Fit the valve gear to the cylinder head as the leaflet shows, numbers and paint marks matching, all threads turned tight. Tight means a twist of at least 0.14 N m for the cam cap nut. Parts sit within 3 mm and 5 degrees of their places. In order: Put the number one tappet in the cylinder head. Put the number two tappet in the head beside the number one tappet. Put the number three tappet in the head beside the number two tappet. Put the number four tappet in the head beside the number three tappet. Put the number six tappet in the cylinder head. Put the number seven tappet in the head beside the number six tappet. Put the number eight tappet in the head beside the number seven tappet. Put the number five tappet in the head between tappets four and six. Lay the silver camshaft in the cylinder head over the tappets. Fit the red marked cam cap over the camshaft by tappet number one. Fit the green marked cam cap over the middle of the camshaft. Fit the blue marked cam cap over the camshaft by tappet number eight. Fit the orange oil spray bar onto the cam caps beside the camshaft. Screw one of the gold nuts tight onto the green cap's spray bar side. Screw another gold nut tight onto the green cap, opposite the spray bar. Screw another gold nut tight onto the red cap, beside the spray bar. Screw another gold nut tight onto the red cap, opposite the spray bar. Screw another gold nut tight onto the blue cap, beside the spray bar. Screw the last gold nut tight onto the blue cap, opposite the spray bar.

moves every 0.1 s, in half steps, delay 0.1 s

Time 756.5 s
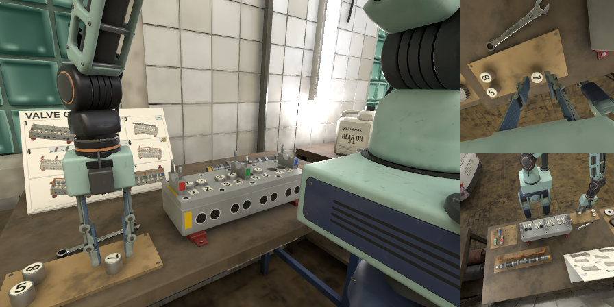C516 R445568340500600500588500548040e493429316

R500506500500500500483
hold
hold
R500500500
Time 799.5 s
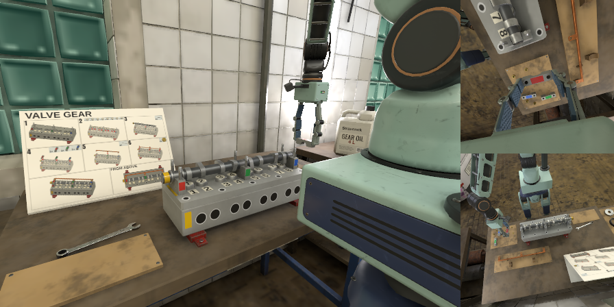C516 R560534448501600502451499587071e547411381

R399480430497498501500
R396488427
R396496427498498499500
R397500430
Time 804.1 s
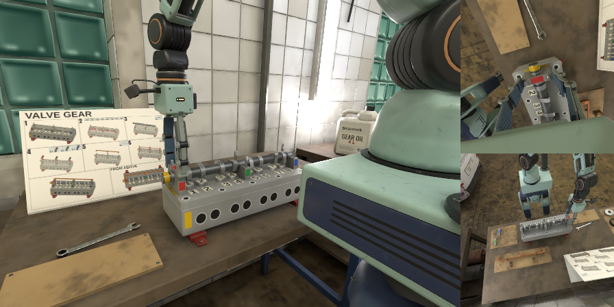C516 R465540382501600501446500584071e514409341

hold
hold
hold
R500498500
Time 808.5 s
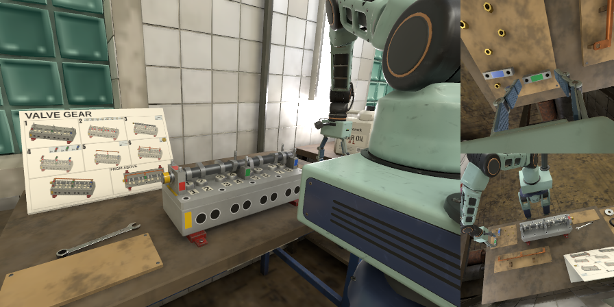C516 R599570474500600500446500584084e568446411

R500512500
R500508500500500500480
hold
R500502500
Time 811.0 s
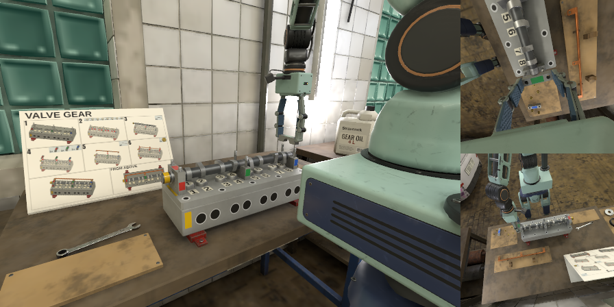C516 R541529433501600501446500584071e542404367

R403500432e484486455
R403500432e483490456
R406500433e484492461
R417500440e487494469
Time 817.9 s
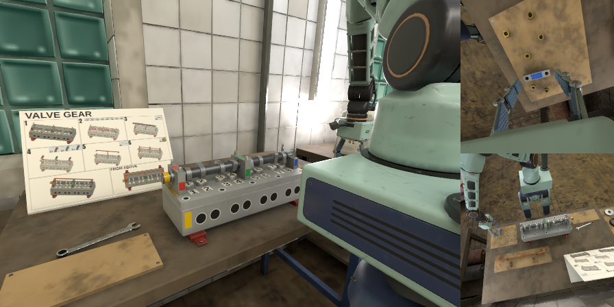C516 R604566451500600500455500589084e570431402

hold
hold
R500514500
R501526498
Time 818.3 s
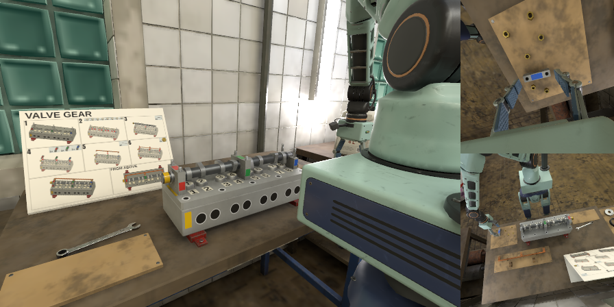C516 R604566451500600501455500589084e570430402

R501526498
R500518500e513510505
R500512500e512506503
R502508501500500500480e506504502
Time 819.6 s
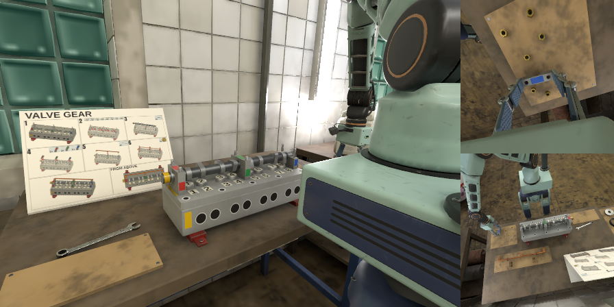C516 R604569450500600500455500589071e572432403

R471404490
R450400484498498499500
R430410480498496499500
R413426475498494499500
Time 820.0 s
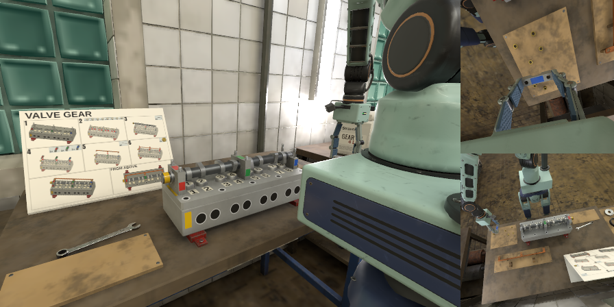C516 R596548448500600501454499589072e566419393

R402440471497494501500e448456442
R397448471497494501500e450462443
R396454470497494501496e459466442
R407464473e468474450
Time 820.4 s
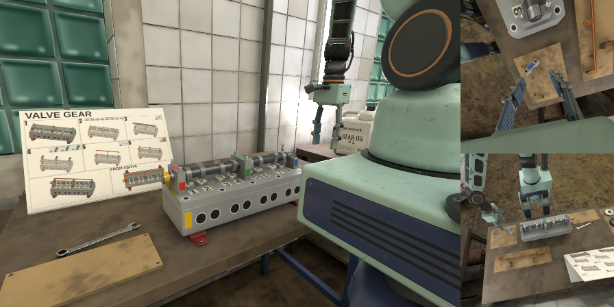C516 R574535442501600501450500587062e555409379

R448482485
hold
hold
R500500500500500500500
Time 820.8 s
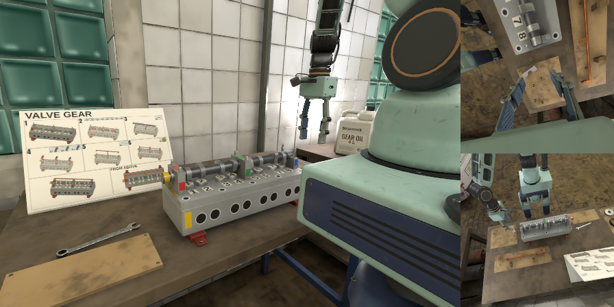C516 R565532439501600500449500586064e551405372

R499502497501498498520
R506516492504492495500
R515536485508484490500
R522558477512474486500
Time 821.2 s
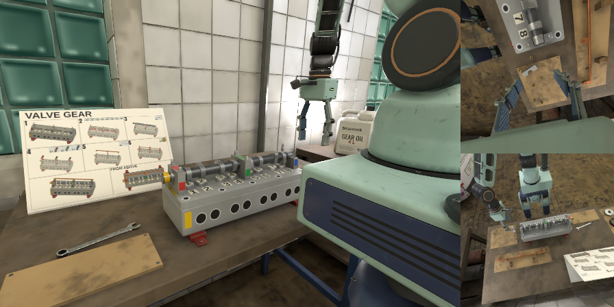C516 R566534438503600502446500584084e551405372

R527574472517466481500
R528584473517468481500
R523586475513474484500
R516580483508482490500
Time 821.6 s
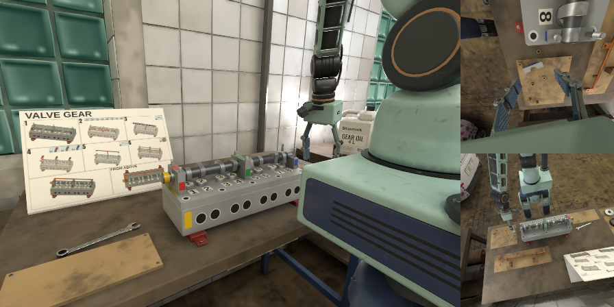C516 R571551432514598515428499570084e549407375

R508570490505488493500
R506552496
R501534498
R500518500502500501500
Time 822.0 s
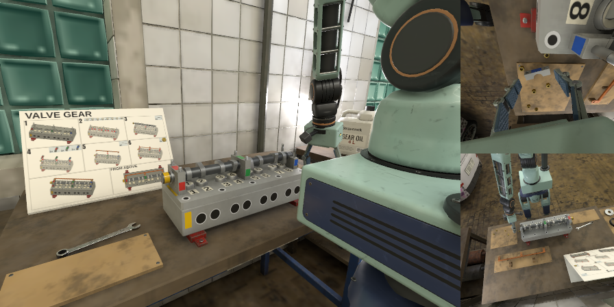C516 R573564430517597519423501564084e548415385

R500510500
hold
hold
hold
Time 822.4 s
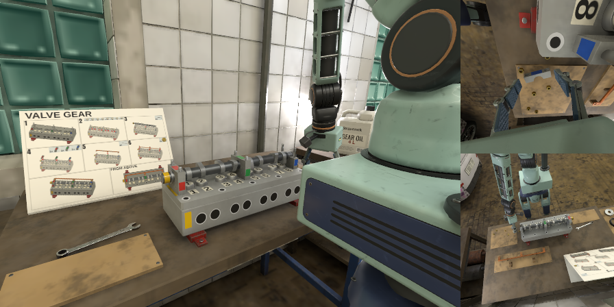C516 R573566430516597520423500564084e548416388

R501514503
R504526506
R504528506
R505522504
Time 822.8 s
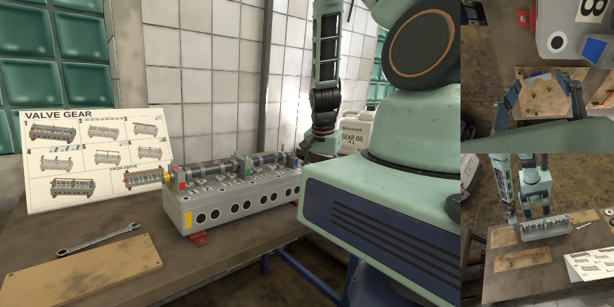C516 R573570431516597520423500564084e549419390

R504514502
R502508501500500500480
hold
R500502500
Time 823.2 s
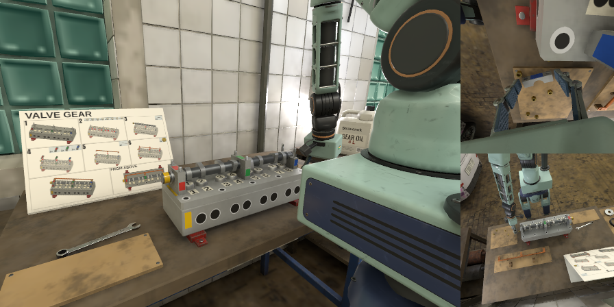C516 R574573431516597520423500564084e549421393

hold
hold
hold
R500496500
R501478503497504503490
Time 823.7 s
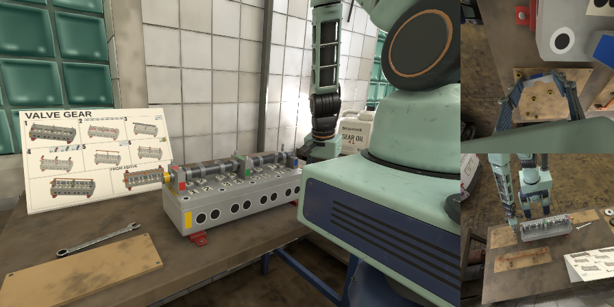C516 R574573431516597520423500564071e549421393

R506458507493510506500
R515452517487526516500e543472481
R521460524480540527500e564488496
R525472530476548533500e577506512
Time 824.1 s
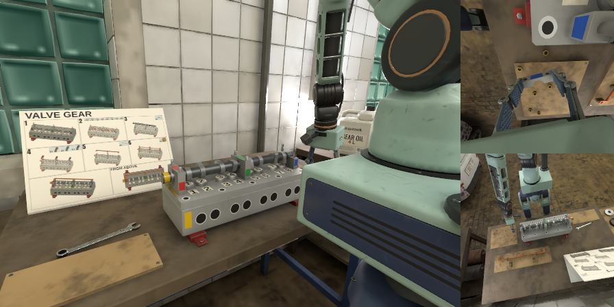C516 R576566433513598513430500571071e554417389

R527480528477550534500
R526486526483550536500
R526492526487548538500
R529494525490548539500
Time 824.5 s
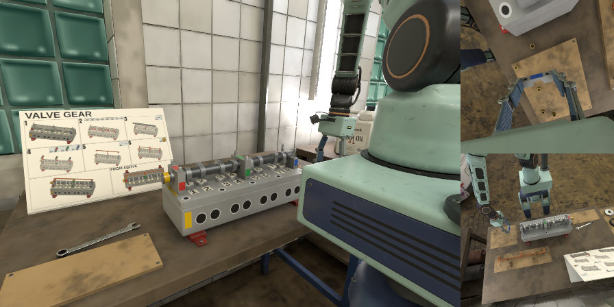C516 R581561439489599496461499592071e570420393

R529496525492550540500
R528500522496550542500
R528502520500550541500
R528504520505550541500
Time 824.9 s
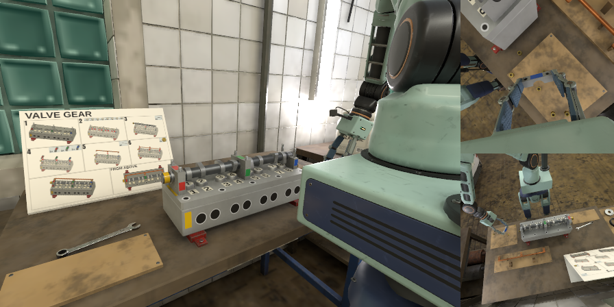C516 R587560444460591499496500600071e589427395

R527506518509550541500
R527510518512552539500e589538474
R526514515515550538500e588542469
R524518514520550536500e591548462
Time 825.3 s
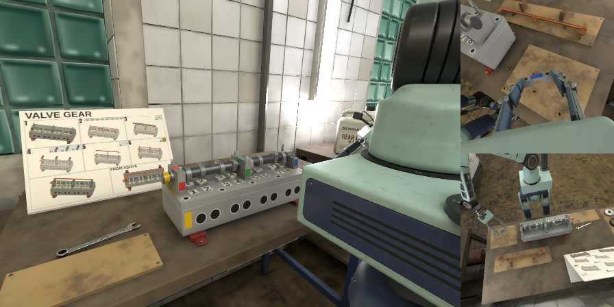C516 R592561448440577519529499596071e609435391

R523520514521550532500
R521524513522548531500
R517528511520540525500
R512532507515530517500
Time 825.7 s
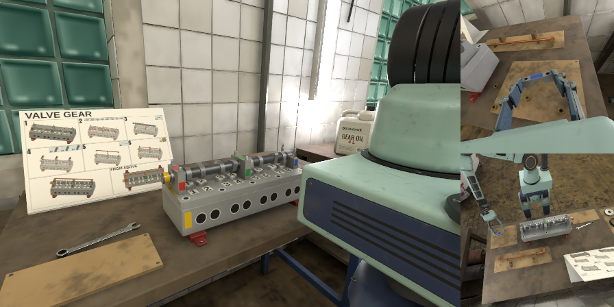C516 R597564451435555552562499578071e627447383

R507534505509520510500
R502526501505510504500
R500514500
R500506500500500500500
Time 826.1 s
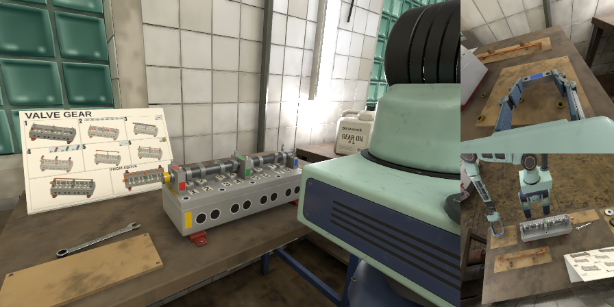C516 R600571453442541570577500564071e636458378

hold
hold
hold
R499502497
R499508497
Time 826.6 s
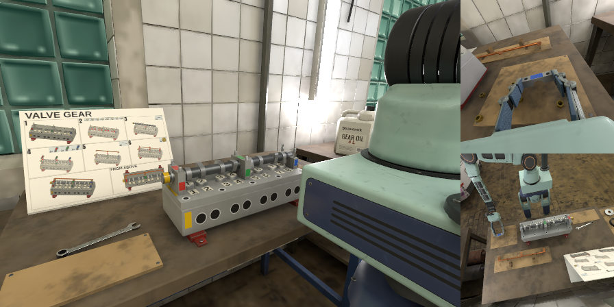C516 R600572453442541570577500564071e636459378

R500512500
R502512501
R500510500
R500508500
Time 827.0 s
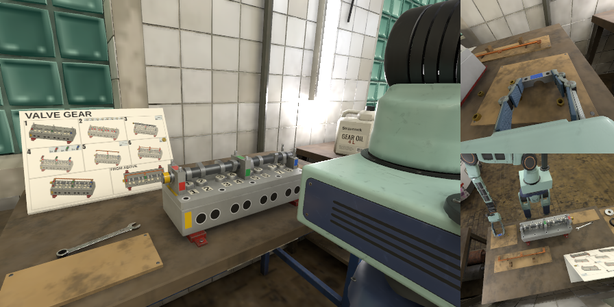C516 R600574453441541570577500564071e637461379

R500500500500500500500
hold
hold
hold
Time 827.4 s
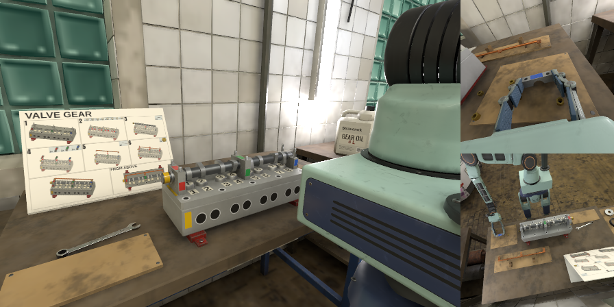C516 R600574453441540570577500564071e637461379

hold
hold
R500500500500500500513
hold
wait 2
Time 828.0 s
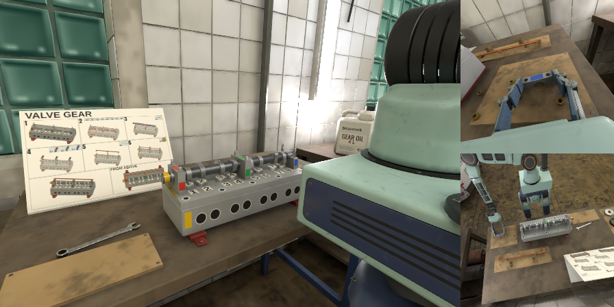C516 R600574453441541570577500564074e637461379

hold
R502488496497500497500
R506470490493500495500
R506462490484500487500
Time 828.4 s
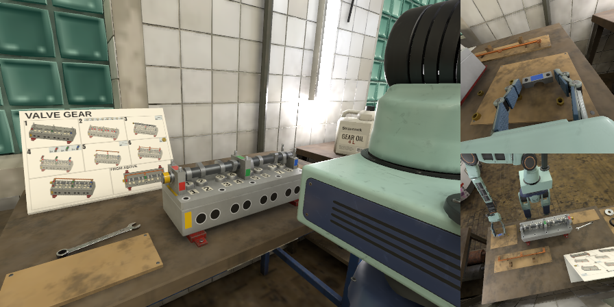C516 R600573453442542570577500564084e636460379

R502468496469500474500
R497478503458498465500
R493486506454498464500
R494492508454500464500
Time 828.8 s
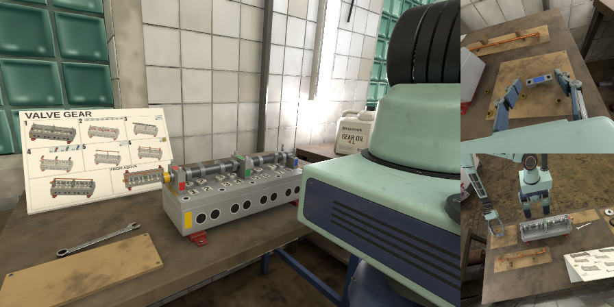C516 R601567452450564559577500564084e624439382

R494496508453500461500
R494498510453500461500
R490500513457500463500e354488557
R492504514461500464500e369508550
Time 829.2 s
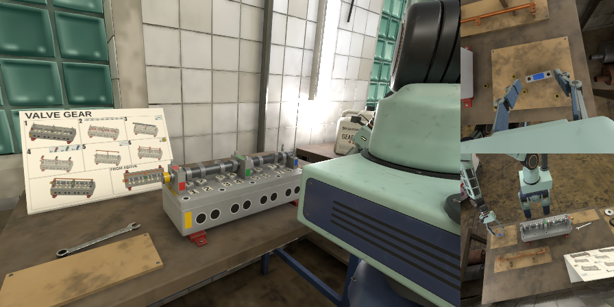C516 R600566453469588536577501564084e595427392

R494506510464500468500e381526548
R494504508469500474500
R495502507478500480500
R498502504486500486500
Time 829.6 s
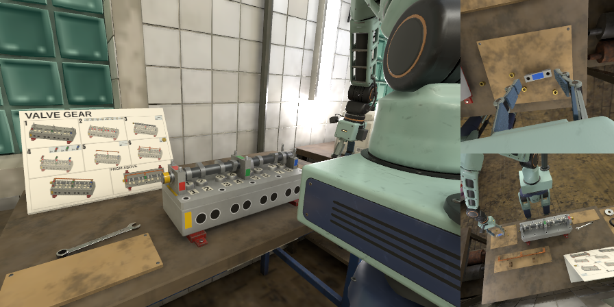C516 R598566455493599507577501564084e571430402

R499502502492500493500
R500502500495500496500
hold
hold
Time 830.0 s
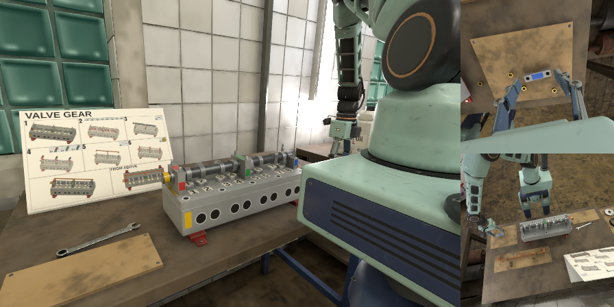C516 R598566456500600500577500564084e564434404

hold
R501512503
R501524503
R502526501
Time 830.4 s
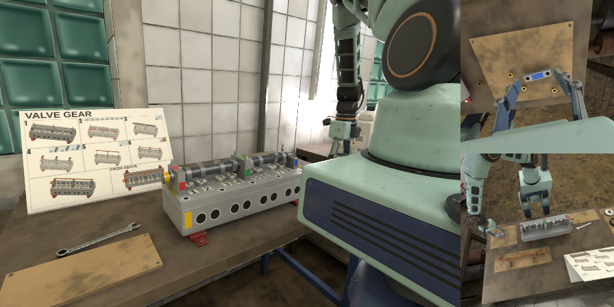C516 R598567456500600500577500564084e564434405

R500520500
R500512500
R500508500502500501480
hold
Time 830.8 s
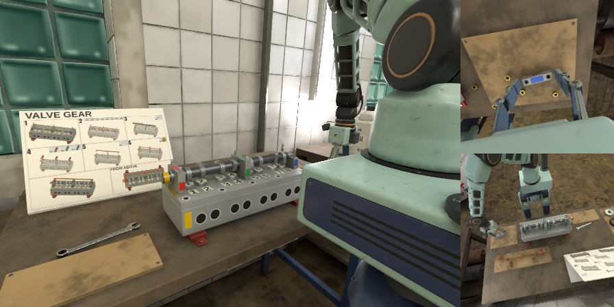C516 R598572456500600499577500564084e565437406

hold
hold
hold
hold
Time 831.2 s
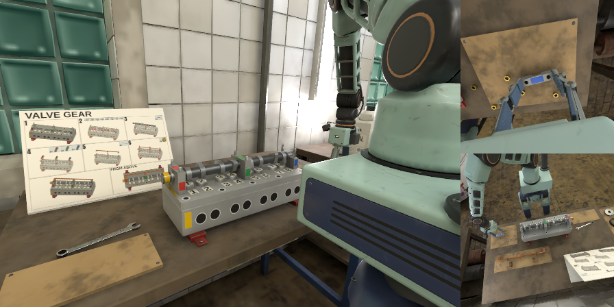C516 R598572456500600500577500564071e565437406

R500496500
R498478499500498500490
R496454498
R487424495500490500500
R477404488498480499500
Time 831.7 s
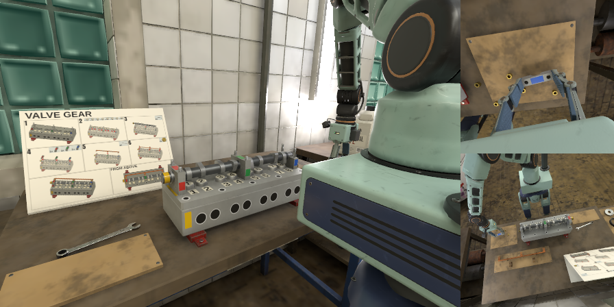C516 R597569456500600500576500565071e564434404

R456400482498466499500
R440408473497452501500e469434438
R425422467497440501500
R412434462498430499500
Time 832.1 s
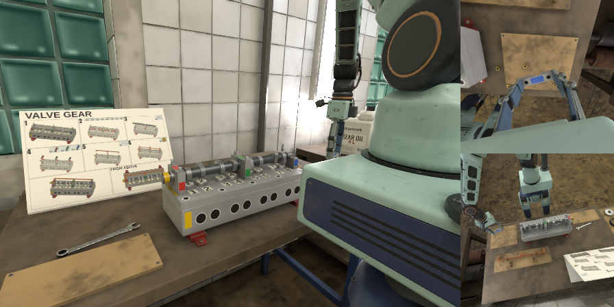C516 R590549453500600501562499578071e559419392

R406446459498424499500
R403450458499422502500
R403458458499422502500
R402468460498424499500
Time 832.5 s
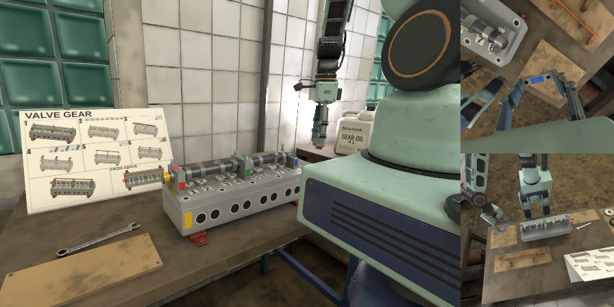C516 R569534444500600501507499600071e555407377

R411482464498434499500
R425494467497446501500
R445498475499460502500
R463500485499474502500
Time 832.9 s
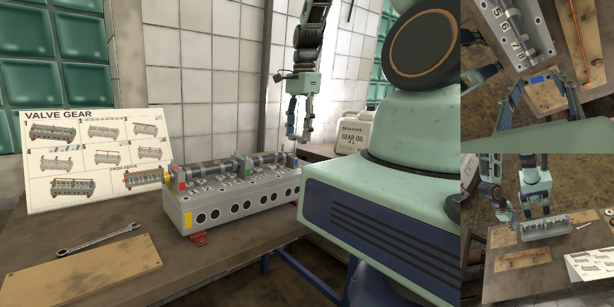C516 R550529435501600500458500591071e553402368

R480502492499486502500
R491504496499494502500
hold
R500500500500500500500
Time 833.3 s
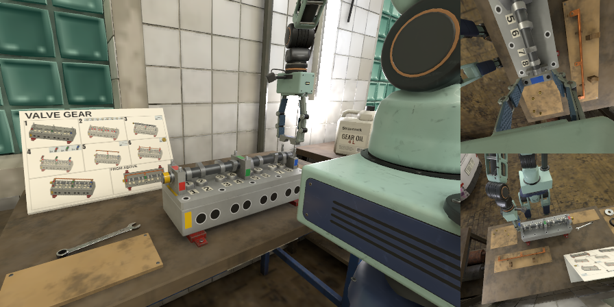C516 R544530433500600500446500584071e552402367

hold
hold
R502502501
R502508501
R500512500
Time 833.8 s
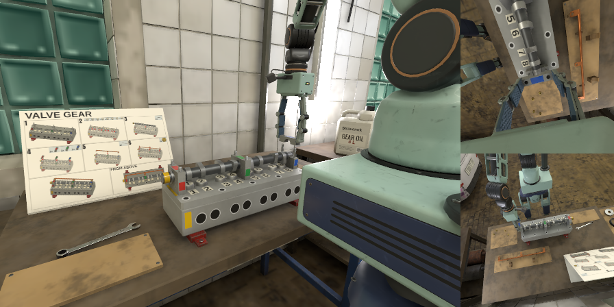C516 R545530433500600500446500584071e552402367

R500512500
R500510500501500498500
R500510500
R500512500
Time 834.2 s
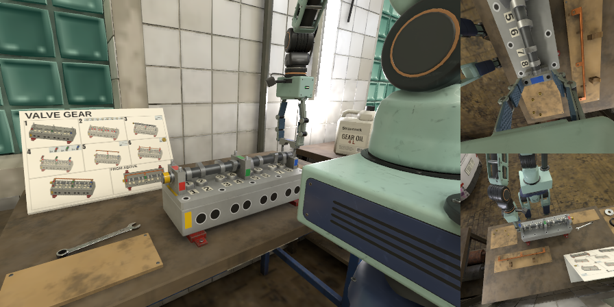C516 R545533433500600500446500584071e552403368

R500512500
R500510500
R500510500
R500510500
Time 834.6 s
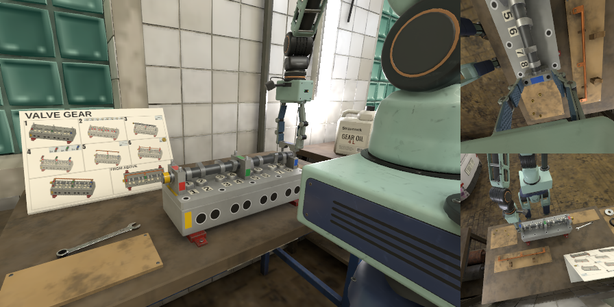C516 R545535433501600500446500584071e551404370

R500510500
R500512500
R500512500
R500512500
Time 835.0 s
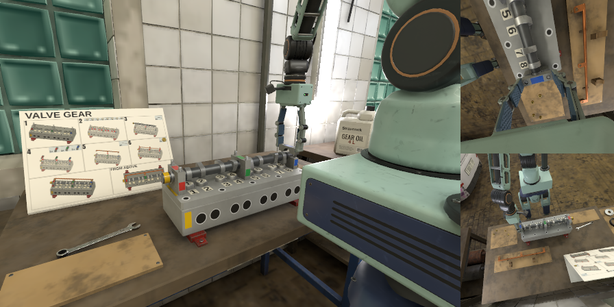C516 R545538433501600500446500584071e551404371

R500510500
R500510500
R500510500
R500508500
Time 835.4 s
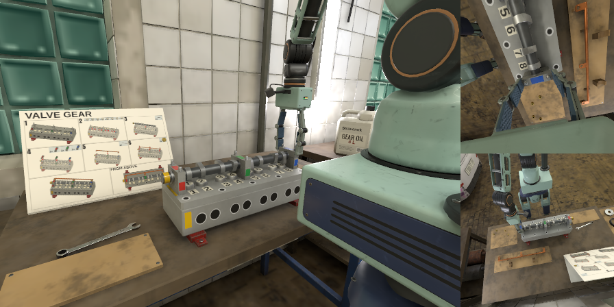C516 R545540433501600500446500584071e551405373

hold
hold
R500500500
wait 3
R500500500500500500513
hold
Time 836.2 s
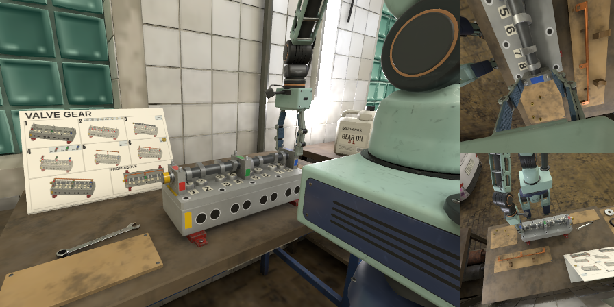C516 R545540433500600500446500584071e551406373

hold
hold
R500494500
R499472502
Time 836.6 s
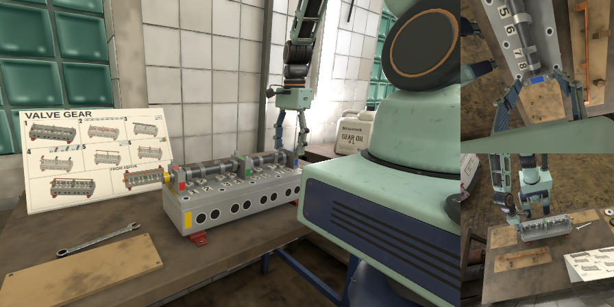C516 R545540433500600500446500584084e551406373

R491454516500500500460
R472454553500500500460
R455468588500500500460
R445490607500500500460
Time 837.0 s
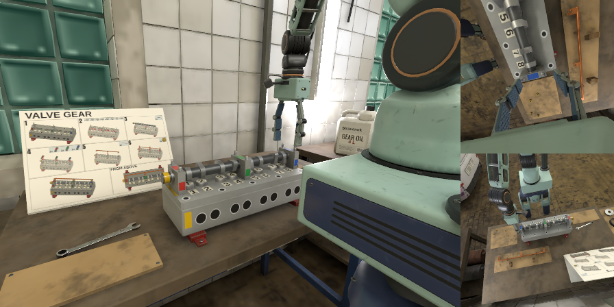C516 R543533436500600500446500584080e550405372

R444512609500500500462
R449540604
R452564597
R461588579
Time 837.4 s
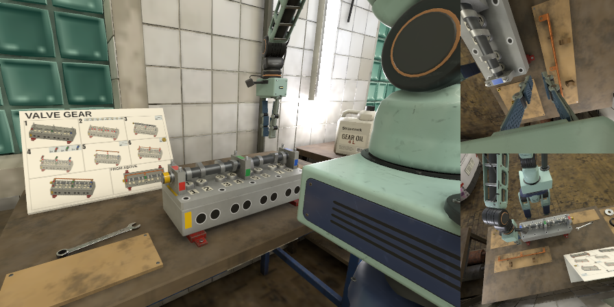C516 R530534461501600499446501584024e544418388

R471600561e474590563
R481602542e478578547
R488592523e488562534
R496570509e495540522
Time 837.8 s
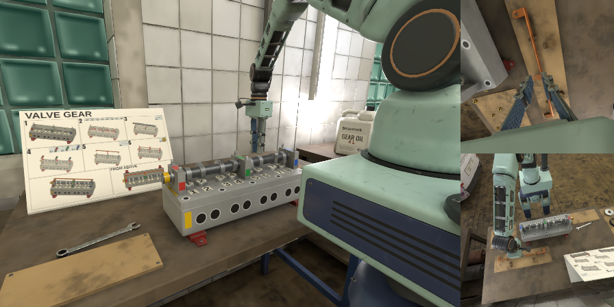C516 R523554475501600499446502584024e538438402

R501546503e497524512
R501526503e498512506
R502514501
R500504500
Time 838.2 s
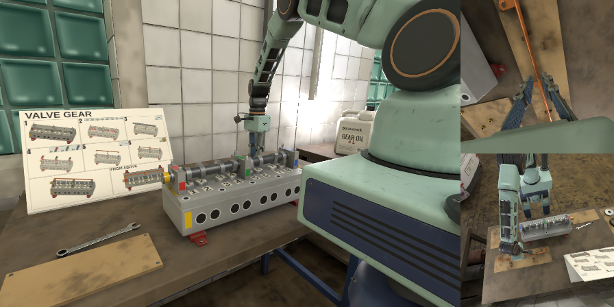C516 R523566476501600500446501584024e537445406

hold
hold
R500514500
R500528500
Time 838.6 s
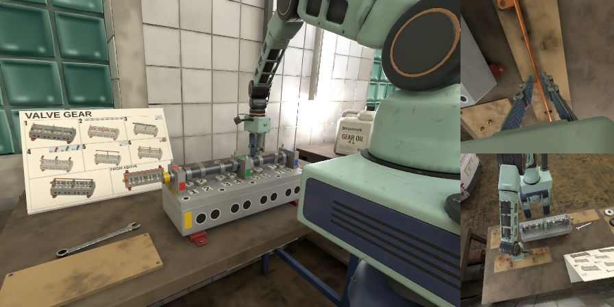C516 R523566476500600500446500584024e537445406

R500530500
R500522500
R500514500
R500508500
